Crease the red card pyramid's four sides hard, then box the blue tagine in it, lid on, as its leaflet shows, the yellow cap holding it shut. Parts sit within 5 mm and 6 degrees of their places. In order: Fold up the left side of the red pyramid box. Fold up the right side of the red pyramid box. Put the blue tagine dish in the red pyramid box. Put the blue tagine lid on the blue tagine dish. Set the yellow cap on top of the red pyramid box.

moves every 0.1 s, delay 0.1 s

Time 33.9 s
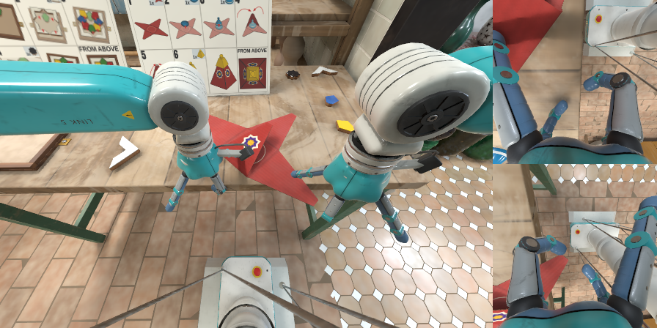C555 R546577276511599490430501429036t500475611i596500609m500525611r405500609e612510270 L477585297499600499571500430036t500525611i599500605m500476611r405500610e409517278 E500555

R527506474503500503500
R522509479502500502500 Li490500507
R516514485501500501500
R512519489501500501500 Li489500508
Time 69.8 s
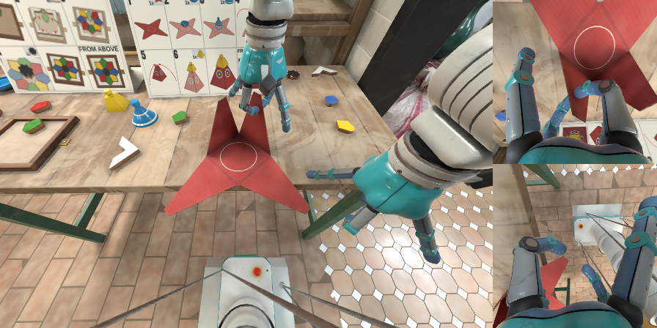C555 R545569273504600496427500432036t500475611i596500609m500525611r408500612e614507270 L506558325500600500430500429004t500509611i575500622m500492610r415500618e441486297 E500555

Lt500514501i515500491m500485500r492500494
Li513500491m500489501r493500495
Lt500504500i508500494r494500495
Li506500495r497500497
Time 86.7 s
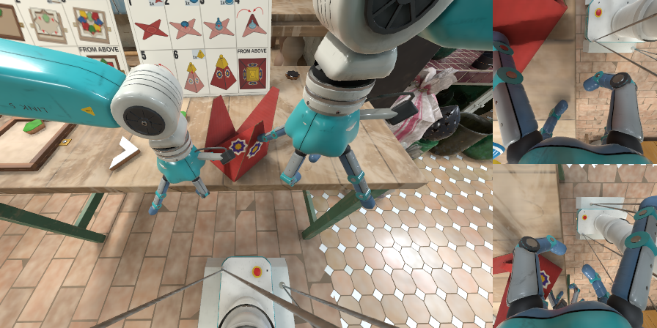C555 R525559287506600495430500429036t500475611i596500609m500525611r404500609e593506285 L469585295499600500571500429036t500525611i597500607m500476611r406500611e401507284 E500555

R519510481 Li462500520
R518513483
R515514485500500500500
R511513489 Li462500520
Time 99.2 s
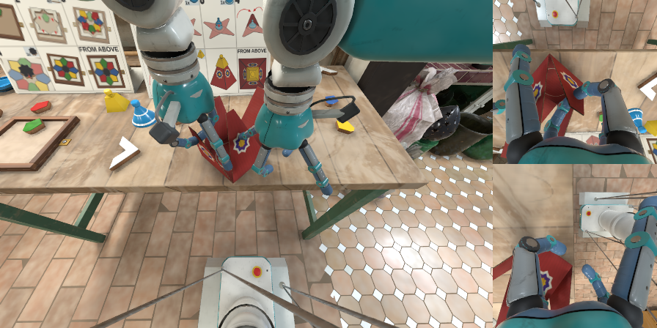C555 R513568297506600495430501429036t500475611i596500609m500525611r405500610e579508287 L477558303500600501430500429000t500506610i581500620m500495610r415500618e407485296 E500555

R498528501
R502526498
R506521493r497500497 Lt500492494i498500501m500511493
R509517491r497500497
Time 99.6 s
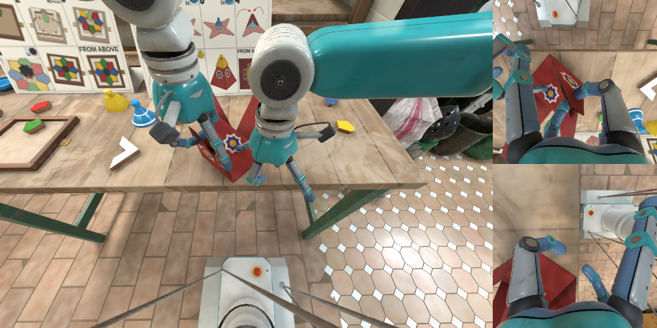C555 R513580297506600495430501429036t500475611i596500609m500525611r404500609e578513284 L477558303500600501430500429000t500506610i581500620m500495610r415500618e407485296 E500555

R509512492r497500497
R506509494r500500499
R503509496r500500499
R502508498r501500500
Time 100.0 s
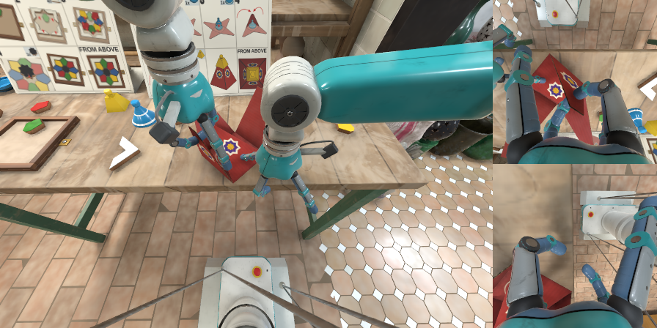C555 R515585295505600496430500429036t500475611i596500609m500525611r401500605e581515282 L477558303500600501430500429000t500506610i579500621m500495610r415500618e407485296 E500555

R502506499r502500501
Rr503500502
Rr504500503
R501503499r505500503
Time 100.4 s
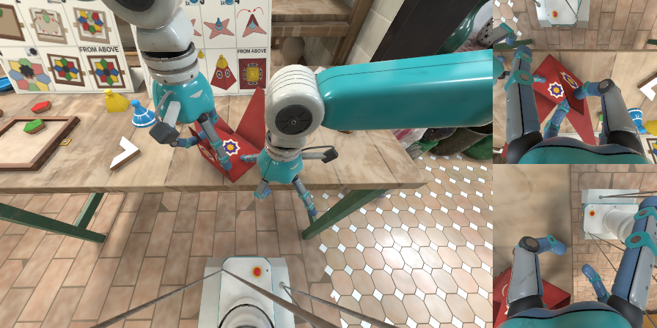C555 R516586295503600497430500429036t500475611i596500609m500525611r399500604e581515282 L477558304500600501430501429000t500506610i579500621m500495610r415500618e407485296 E500555

Rr505500503
Rr505500503
Rr505500503
Rr505500503
Rr505500503
Rr505500503
Rr505500503
Rr505500503
Rr505500503
Rr505500503
Rr505500503
Rr505500503
Rr505500503
Rr504500502
Rr504500502
Rr504500502
Rr504500502
Rr504500502
Rr504500502
Rr504500502
Rr504500502
Rr504500502
Rr504500503
Rr505500503
Rr504500503
Rr504500502
Rr504500502
Rr504500502
Rr504500503
Rr505500503
Rr505500503
Rr504500503
Rr504500502
Rr504500502
Rr504500503
Rr505500503
Rr505500503
Rr505500503
Rr504500503
Rr504500503
Rr504500503
Rr505500503
Rr505500503
Rr505500503
Rr504500503
Rr504500503
Rr505500503
Rr505500503
Rr505500503 Lt500491493i499500500m500510494
Rr504500503
Rr504500503
Rr505500503 Li498500501
Rr505500503
Rr505500503
Rr505500503
Rr504500503
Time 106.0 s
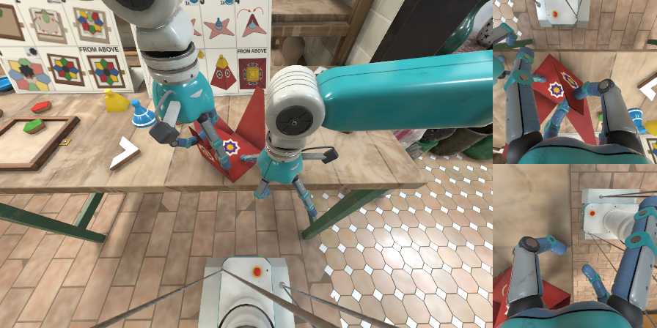C555 R516586294503600497430500429036t500475611i596500609m500525611r399500603e581515282 L477558304500600501430501429000t500506610i576500622m500495611r415500618e407485296 E500555

Rr504500503
Rr505500503
Rr505500503
Rr505500503
Rr505500503
Rr505500503
Rr505500503
Rr504500503
Rr504500503
Rr505500503
Rr505500503
Rr505500503
Rr505500503
Rr505500503
Rr505500503
Rr505500503
Rr505500503
Rr505500503
Rr505500503
Rr505500503
Rr505500503
Rr505500503
Rr505500503
Rr504500503
R501502499r504500503
R501496499r505500503
R502490498r505500503
R505489495r503500501
R509492492r502500499
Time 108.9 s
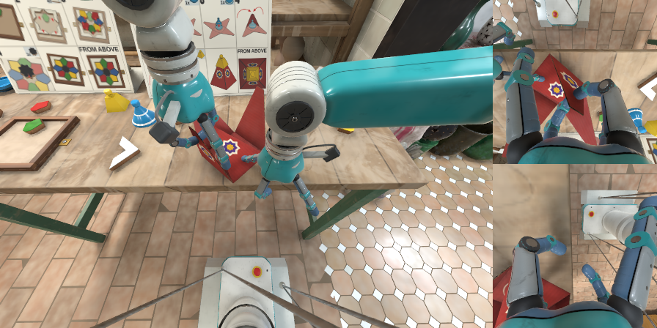C555 R516584294505600496430501429036t500475611i596500609m500525611r404500608e582514282 L477558303500600501430501429000t500506610i576500622m500495610r415500618e407485296 E500555

R512494489r500500498
R512495488r497500496
R510492490r498500498
R508487493r498500498
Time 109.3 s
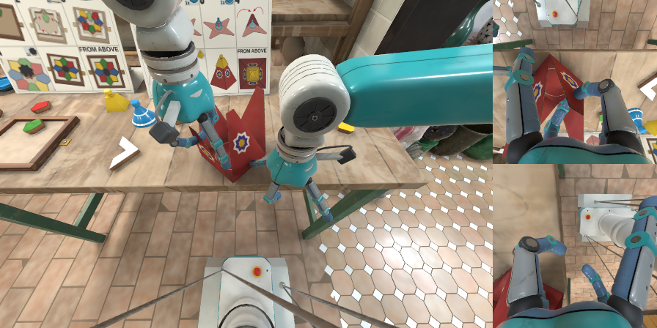C555 R521582289506600495430501429036t500475611i596500609m500525611r406500611e588513281 L477558303500600501430501429000t500506610i576500622m500495611r415500618e407485296 E500555

R503477497
R500467500r498500498
R498457501498500498500r498500498
R499450501496500496500r498500498
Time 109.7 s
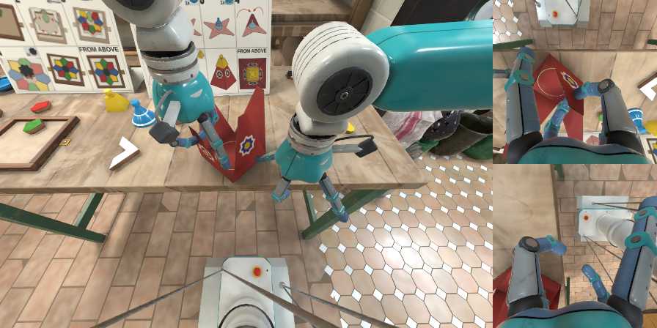C555 R522572288506600495430500429036t500475611i596500609m500525611r407500612e590510283 L477558303500600501430501429000t500506610i576500622m500495611r415500618e407485296 E500555

R498448501495499496500r496500496e492473520
R498452501496499496500e492461524
R497459502497500496500e491459522
R496469503497500497500e490472514
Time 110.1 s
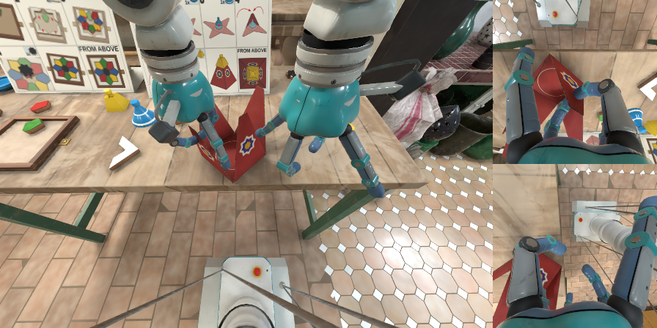C555 R522549289512599489430501429036t500475611i596500609m500525611r408500612e586493294 L477558303500600501430501429000t500506610i576500622m500495611r415500618e407485296 E500555

R491480507496500497500e486479511
R486489512496500497500e480480511
R480495519496500496500e473486509 L499501499500501500500
R476498522496500496500r498500498
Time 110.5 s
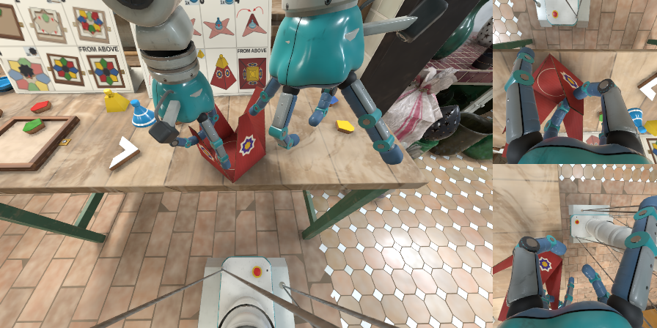C555 R518541292516597484430500429036t500475611i596500609m500525611r408500612e581486297 L477558303500600501430501429000t500506610i576500622m500495610r415500618e407485296 E500555

R479500518497500497500
R486504511498500498500r496500496
R495511504
R502516499r495500496
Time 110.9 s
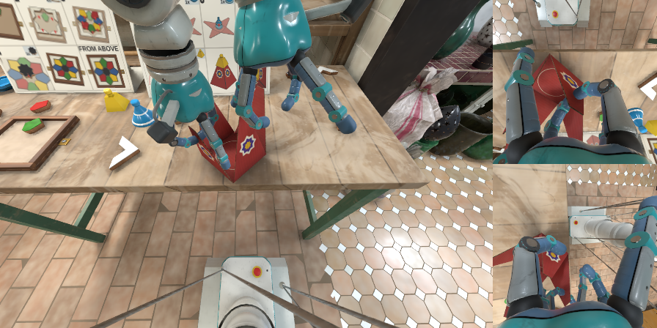C555 R509542300521596479430500429036t500475611i596500609m500525611r408500612e568485299 L477558303500600501429501429000t500506610i576500622m500495611r415500618e407485296 E500555

R507513494
R510506490r498500498
R513499487r498500498
R517496484
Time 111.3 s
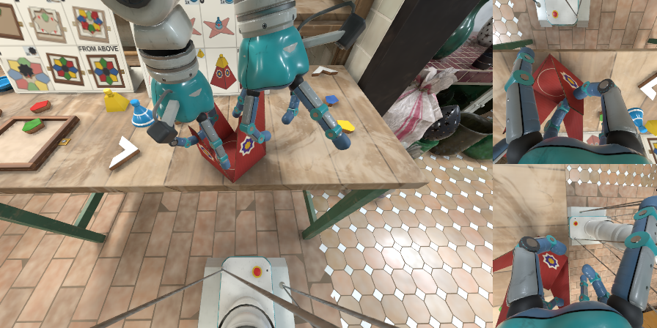C555 R513547297521596479430500429036t500475611i596500609m500525611r406500610e573487298 L477558303500600501429501429000t500506610i576500622m500495611r415500618e407485296 E500555

R519496482r497500497
R519498482
R516498484
R512495487r498500498
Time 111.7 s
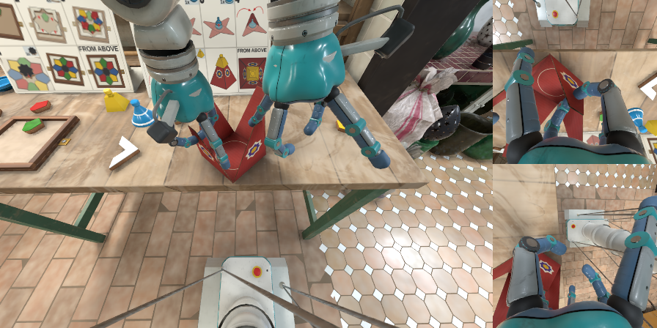C555 R520546291521596480430500429036t500475611i596500609m500525611r406500611e580488297 L477558303500600501429501429000t500506610i576500622m500495611r415500618e407485296 E500555

R508487492
R504479496e503480505
R501477498r498500498e500473507
R500480499e500479505
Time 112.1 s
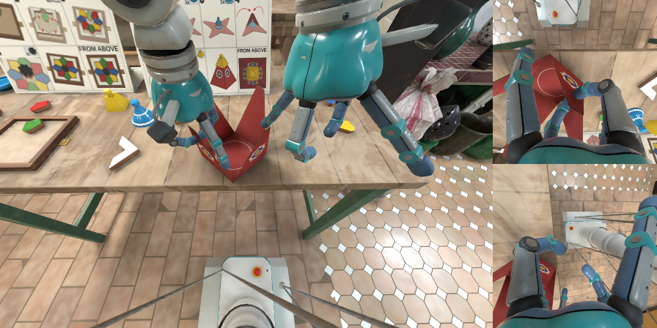C555 R524541287521596479430500429036t500475611i596500609m500525611r407500611e583484297 L477558303500600501429501429000t500506610i576500622m500495611r415500618e407485296 E500555

R501488499r498500498e500491502
Re500499500
Rr498500498
hold
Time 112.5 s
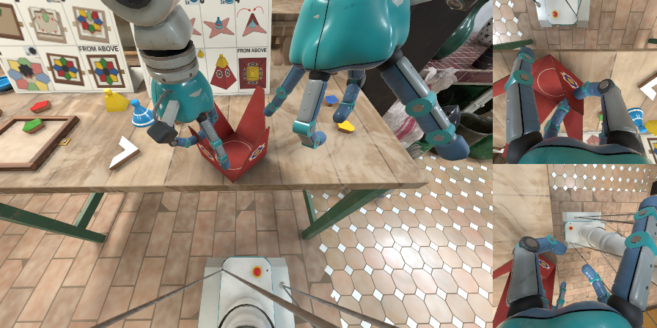C555 R524536287521596479430500429036t500475611i596500609m500525611r408500612e584479299 L477558303500600501429501429000t500506610i576500622m500495611r415500618e407485296 E500555

Rr498500498
Rr498500498
R500499499
R500499498
Rr496500497
hold
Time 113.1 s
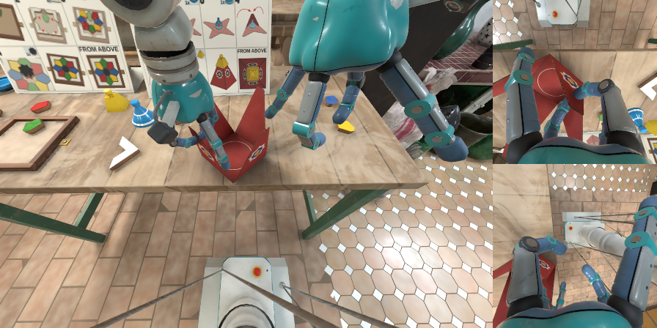C555 R524536286521596479430500429036t500475611i596500609m500525611r410500614e584479299 L477558303500600501429501429000t500506610i576500622m500495611r415500618e407485296 E500555

hold
Rr497500497 Lt500495496m500505497
Rr497500497 Lt500499500m500501500
Rr497500497 Lt500502500m500499500
Lt500503500m500497500
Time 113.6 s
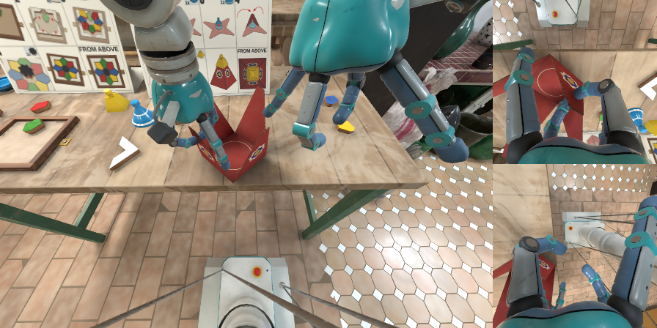C555 R524536286521596479430500429036t500475611i596500609m500525611r407500612e584479299 L477558303500600501429501429000t500507611i576500622m500495611r415500618e407485296 E500555

Lt500504500m500496500
Lt500508500i506500497m500490500r497500498
Lt500516500i512500493m500483500r493500495
Lt500513501i513500492m500484501r493500494
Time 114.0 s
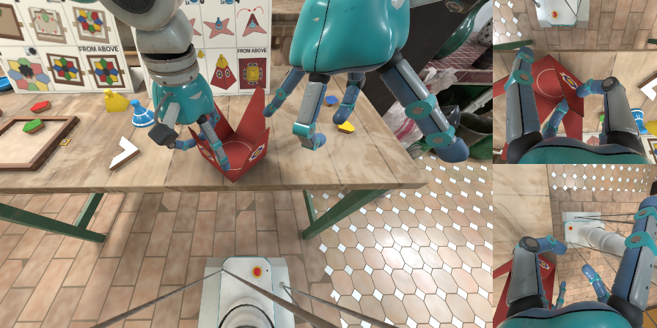C555 R524536286521596479430500429036t500475611i596500609m500525611r407500611e584479298 L477559303500600501429500429016t500516611i581500620m500486610r413500616e407485296 E500555

Li511500493m500489501r493500495
Lt500503500i510500493r494500495
Li507500494r494500494
Li505500496r494500495
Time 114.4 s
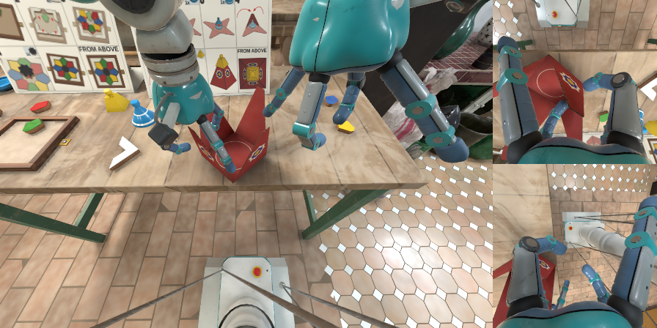C555 R524536286521596479430500429036t500475611i596500609m500525611r407500611e584479298 L477559303500600501429500429035t500524611i594500610m500476611r408500612e407485296 E500555

Lr497500497
Li503500497r497500497
Li502500498
L500498499
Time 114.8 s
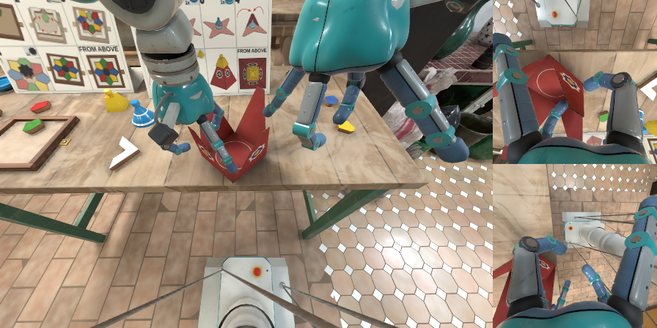C555 R524536286521596479430500429036t500475611i596500609m500525611r407500611e584479298 L477559303500600501429500429036t500525611i595500610m500475611r404500609e407485296 E500555

Li502500498
L500497500
hold
hold
L500498499
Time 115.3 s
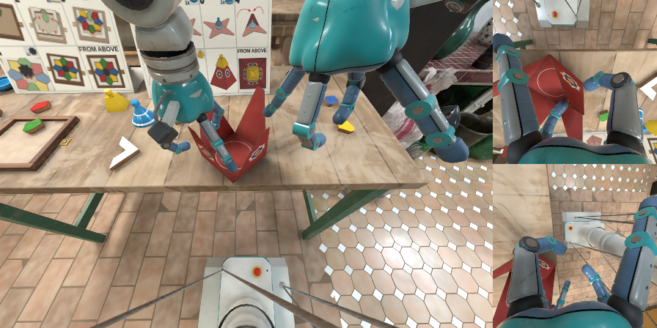C555 R524536286521596479430500429036t500475611i596500609m500525611r407500611e584479298 L477558303500600501429500429036t500525611i595500610m500475611r404500608e407485296 E500555

hold
L500498499
L500498499
hold
L499498499
hold
L500498499
hold
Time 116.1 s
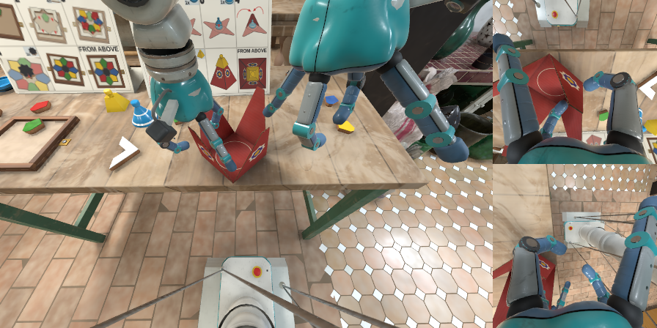C555 R524536286521596479430500429036t500475611i596500609m500525611r407500611e584479298 L477558303500600501429500429036t500525611i595500610m500475611r404500608e407485296 E500555

hold
hold
R506493501 L500489499
R514487503 L500478499
R523481505501500500500 L500468500500499500500
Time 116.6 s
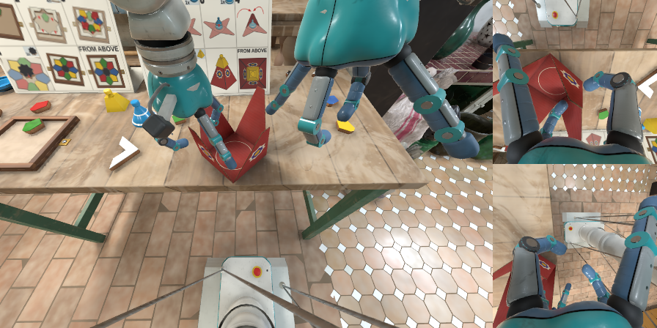C555 R526535287521596479430500429036t500475611i596500609m500525611r407500611e585478298 L477555303500600501429500429036t500525611i595500610m500475611r404500608e407484296 E500555

R530475507 L500462499500498500500
R535470508e534471491 L500468499500495500500
R537468509e533463489 L499478499500492500500e497494500
R538468509e534467485 L496482498500491500500e494496499
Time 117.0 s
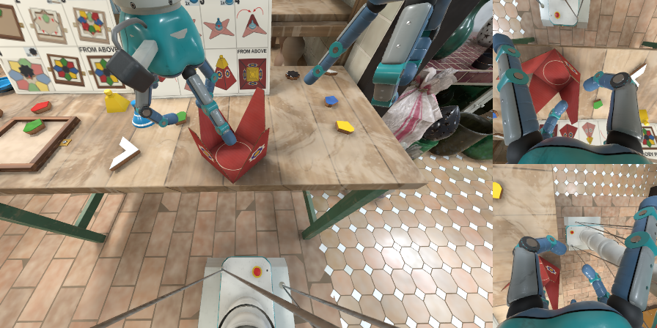C555 R539524290521596480430500429036t500475611i596500609m500525611r407500611e597470296 L477542304500600501434501425036t500525611i595500610m500475611r404500608e405476297 E500555

R537469508 L492484497500490500500
R534470508500499499500 L490485498500488500500
R530474507 L490488497500486500500
R522480505e516482486 L488488497500483500500
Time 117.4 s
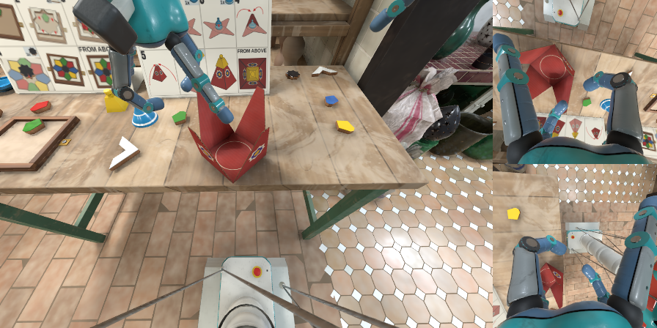C555 R556510294521596480430500428036t500475611i596500609m500525611r407500611e614456286 L473534303500600501450500414036t500525611i595500610m500475611r404500608e400473296 E500555

R515487503e511481489 L486487496500482500500
R507492501e503488495 L483486495500482500500
L482485495500482500500
R500499499 L482485496500482500500
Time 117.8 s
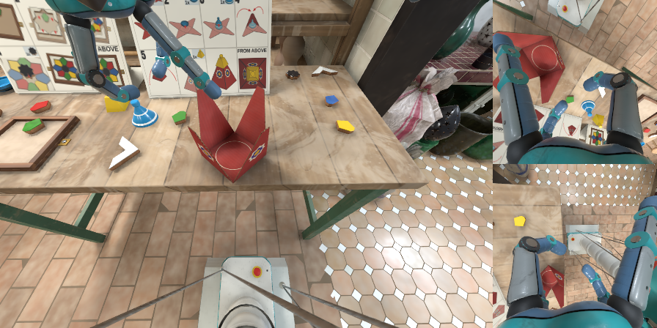C555 R560506295521596480430500428036t500475611i596500609m500525611r407500611e617450283 L466529301500600500472500404036t500525611i595500610m500475611r404500608e395470294 E500555

L482485496500481500500
L481485495500481501500
L481484495500482501500
L481484495500482500500
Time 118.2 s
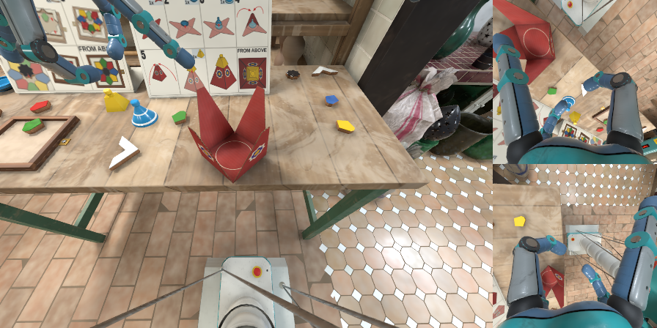C555 R560506295521596480430500428036t500475611i596500609m500525611r407500611e617450283 L457522300499600500504500400036t500525611i595500610m500475611r404500608e385465289 E500555

L482485495500482500500
L482485495500482500500
L481485496501482500500
L481485495500482500500
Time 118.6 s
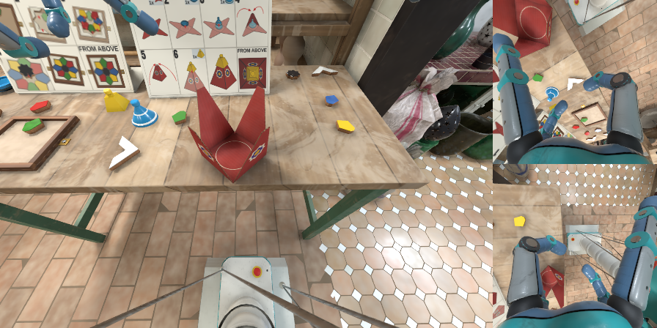C555 R560506295521596480430500428036t500475611i596500609m500525611r407500611e617450283 L449516298500600500531501405036t500525611i595500610m500475611r404500608e378461283 E500555

L481485495500481500500
L482484495500482500500
L482485495500482500500
L483486496500483500500
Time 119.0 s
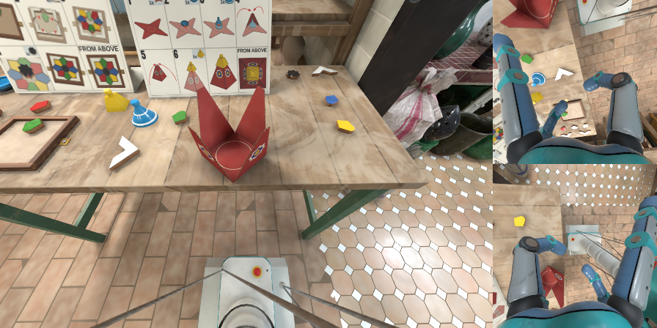C555 R560506295521596480430500428036t500475611i596500609m500525611r407500611e617450283 L441510297500600500557500418036t500525611i595500610m500475611r404500608e371456276 E500555

L485488496500486500500
L489490497500489500500
L493493498500492500500
L496496498
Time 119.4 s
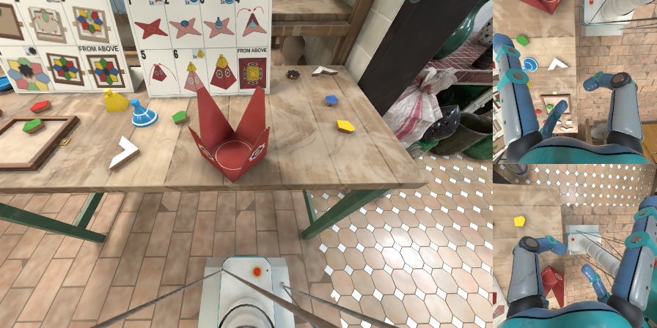C555 R560506295521596480430500428036t500475611i596500609m500525611r407500611e617450283 L435506296500600500571500429036t500525611i595500610m500475611r404500608e367453271 E500555

hold
hold
hold
B500500501
B500500506
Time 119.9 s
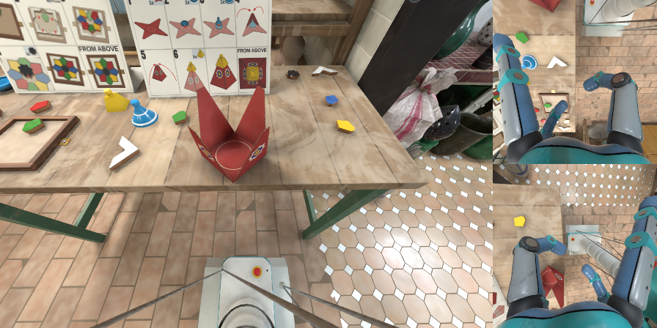C555 R560506295521596480430500428036t500475611i596500609m500525611r407500611e617450283 L435506295500600500571500430036t500525611i595500610m500475611r404500608e366453271 E500555

B500500513
B499500522
B499501529
R499498498 B499502534
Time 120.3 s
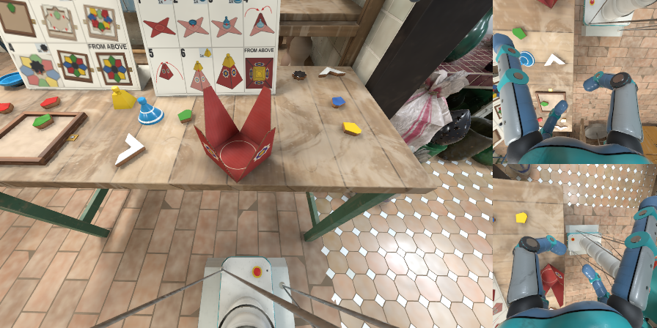C555 R560506295521596480430500428036t500475611i596500609m500525611r407500611e617450283 L435506295500600500571500429036t500525611i595500610m500475611r404500608e366453271 E500555

B498503539
B498504546
R500499500 L499499499 B499505553
R499499500 B498507558
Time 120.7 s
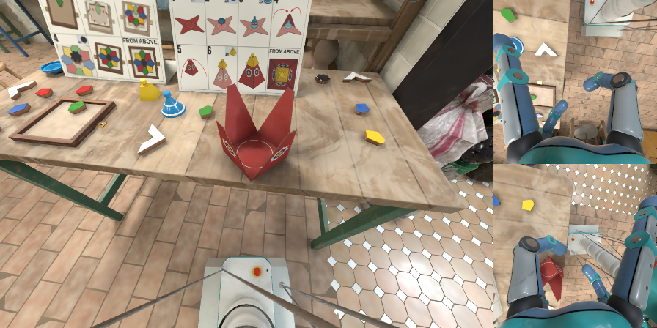C555 R560506296521596480430500428036t500475611i596500609m500525611r407500611e616450283 L435506295500600500571500429036t500525611i595500610m500475611r404500608e366453271 E500555

L499498500500499500500 B497509561
L500498499 B498511567
B498513572
B498514576
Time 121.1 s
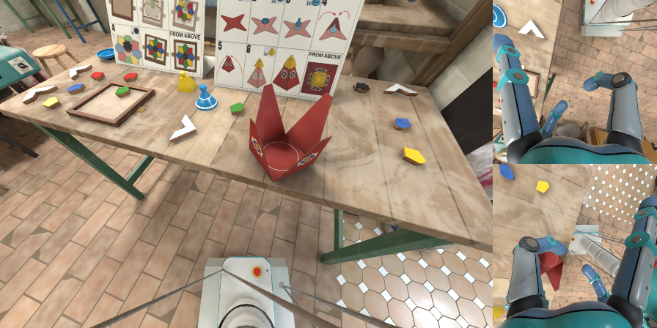C555 R560506296521596480430501428036t500475611i596500609m500525611r407500611e618450281 L435506295500600500572500430036t500525611i595500610m500475611r404500608e367453274 E500555

B499516582
B500519585
R499499500 L499499500 B501521584
B501523584
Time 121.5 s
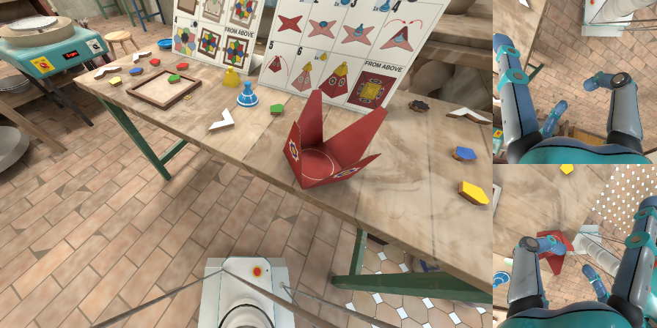C555 R560506296521596480430500428036t500475611i596500609m500525611r407500611e616450284 L435506295500600500572500430036t500525611i595500610m500475611r404500608e366453270 E500555

B501525582
B501528579
B501531576
B500533574
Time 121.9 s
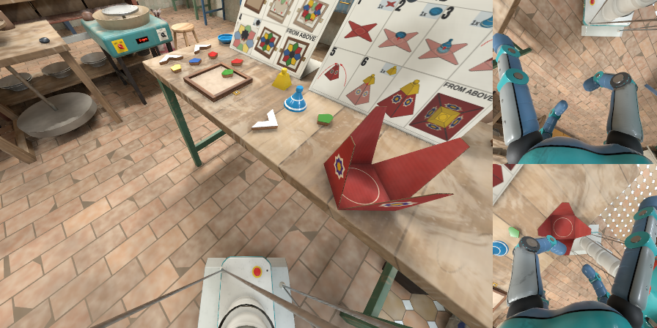C555 R560506296521596480430501428036t500475611i596500609m500525611r407500611e616450284 L435506295500600500572500430036t500525611i595500610m500475611r404500608e366453270 E500555

B500536572
B499538573
L499499499 B500541566
B499544559
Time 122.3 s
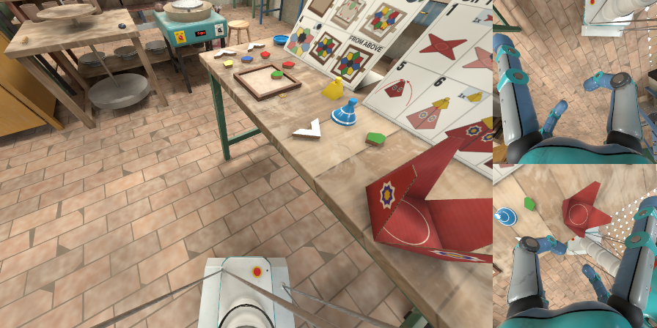C555 R560506296521596480430501429036t500475611i596500609m500525611r407500611e618450281 L435506295500600500571500430036t500525611i595500610m500475611r404500608e367453274 E500555

B499546554
B498548552
B498551546
L500499501 B498553540
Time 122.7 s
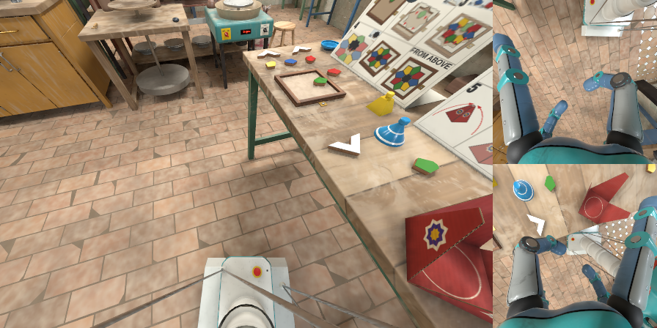C555 R560506296521596480430501429036t500475611i596500609m500525611r407500611e616450284 L435506295500600500571500430036t500525611i595500610m500475611r404500608e366453270 E500555

B498555534
B498557525
B497559518
R500499499 B497560511
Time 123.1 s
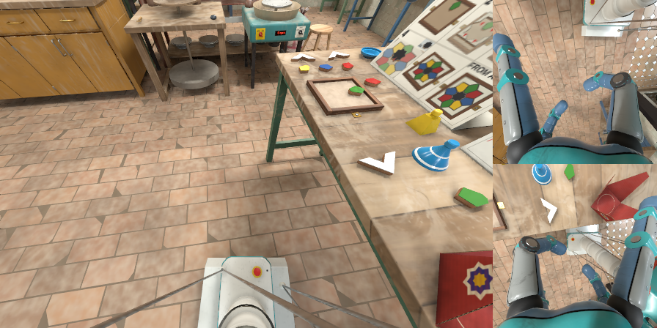C555 R560506296521596480430500428036t500475611i596500609m500525611r407500611e616450284 L434506295500600500572500430036t500525611i595500610m500475611r404500608e366453270 E500555

B496561513
B495562509
L500499499500501500500 B495562504
hold
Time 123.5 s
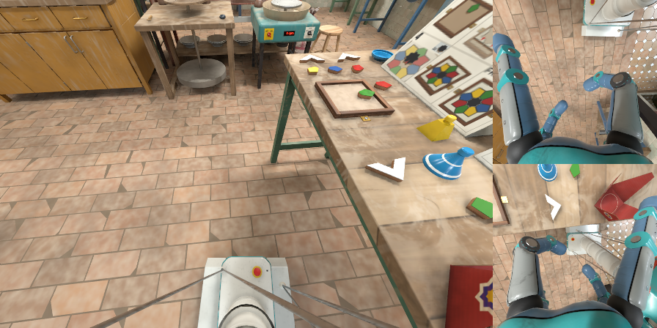C555 R560506296521596480430500429036t500475611i596500609m500525611r407500611e616450283 L435506295500600500571500430036t500525611i595500610m500475611r404500608e366453270 E500555

B498563503
B504563500
B512563487
R501500503 L501500504 B518563481
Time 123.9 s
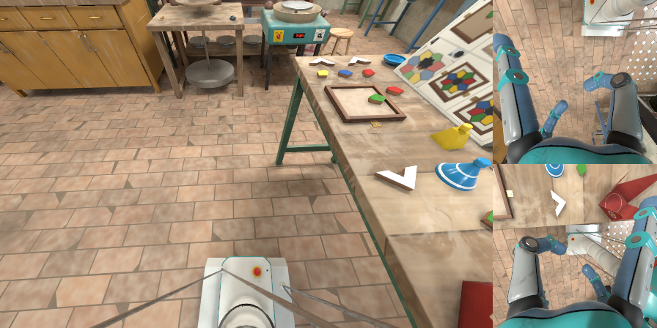C555 R560506296521596480430501428036t500475611i596500609m500525611r407500611e616450284 L435506295500600500571500429036t500525611i595500610m500475611r404500608e366453271 E500555

B523562479
B530562478
B536561477
B541560477
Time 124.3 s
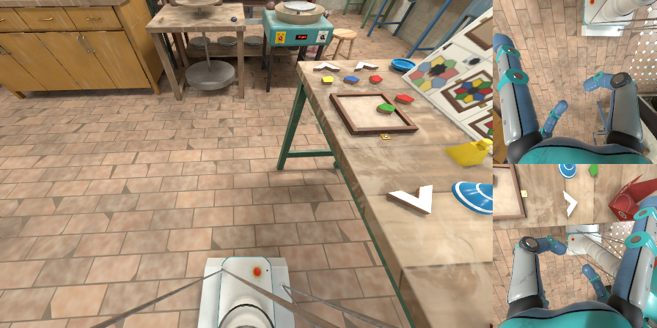C555 R560506296521596480430501428036t500475611i596500609m500525611r407500611e616450284 L435506296500600500571500429036t500525611i595500610m500475611r404500608e366453271 E500555

B547559477
B552558477
B556557476
B560556476
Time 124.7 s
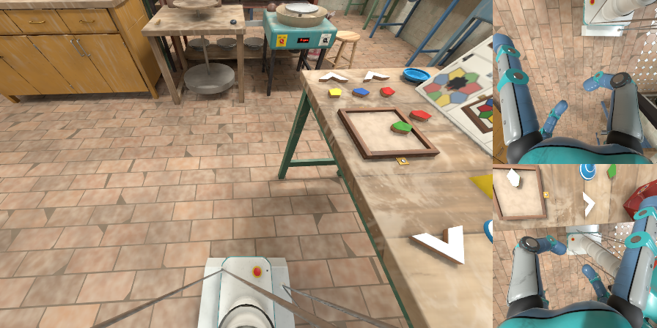C555 R560506296521596480430501428036t500475611i596500609m500525611r407500611e616450280 L435506296500600500571500429036t500525611i595500610m500475611r404500608e366453267 E500555

B563555476
B565553476
R500499499 B567552475
B568551475
